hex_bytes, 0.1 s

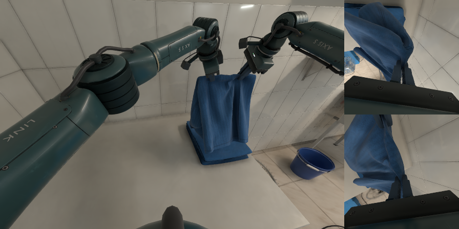R 298 179 533, -15 86 49, -7 -50 86, 7. L 169 180 519, 37 80 47, -7 -48 87, 6. Base. Head 0 36. Camera 1403, 0 59 81, 100 0 0

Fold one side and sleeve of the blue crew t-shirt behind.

7DD7BD8BF7C97F57F4EE98407BE8AE7BF7F8819F52800800800800800
